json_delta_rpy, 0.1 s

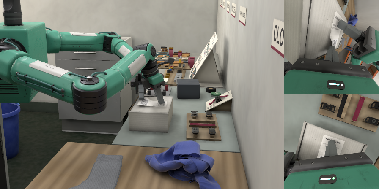R 649 -132 92, 33 10 -94, 31 -95 1, 0. L 572 -90 93, -2 -86 -50, -1 -50 86, 0. Base. Camera 513 -1534 513, 4 96 -27, 100 -4 0

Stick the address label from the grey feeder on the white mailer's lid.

{"left": {"position": {"x": 0.2, "y": -0.1, "z": 0.3}}}
